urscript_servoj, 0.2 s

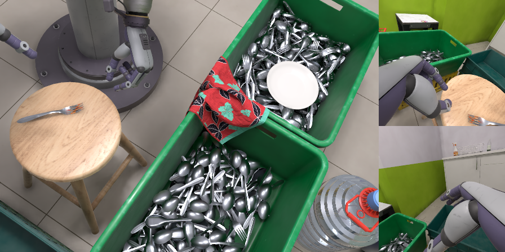R joints 1 55 143 8 -87 31, 505 -208 765, 59 45 -67, 74 -63 24, 106, tips 16 -12 136, 28 115 137, 6 116 138, -18 116 134. L joints -18 88 119 12 -71 43, 448 -8 556, 20 -64 -74, -90 -42 12, 4, tips 17 -30 136, 24 -65 137, 6 -36 97, -11 -30 87. Camera 923 -71 1363, -35 24 -91, 30 94 13
servoj([0.0172, 0.9635, 2.5035, 0.1352, -1.5258, 0.5395]) # right
rq_move(0) # right
set_thumb([0.016, -0.012, 0.136]) # right
set_index([0.028, 0.115, 0.137]) # right
set_middle([0.006, 0.116, 0.138]) # right
set_ring([-0.018, 0.116, 0.134]) # right
servoj([-0.3099, 1.5416, 2.0790, 0.2120, -1.2457, 0.7527]) # left
rq_move(245) # left
set_thumb([0.017, -0.030, 0.136]) # left
set_index([0.024, -0.065, 0.137]) # left
set_middle([0.006, -0.036, 0.097]) # left
set_ring([-0.011, -0.030, 0.087]) # left

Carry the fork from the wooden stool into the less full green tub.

servoj([0.0177, 0.9635, 2.5034, 0.1344, -1.5257, 0.5396]) # right
servoj([-0.3227, 1.5717, 2.0017, 0.1202, -1.1447, 0.7016]) # left
rq_move(255) # left
set_thumb([0.018, -0.037, 0.135]) # left
set_index([0.024, -0.062, 0.136]) # left
set_middle([0.005, -0.036, 0.096]) # left
set_ring([-0.011, -0.030, 0.086]) # left
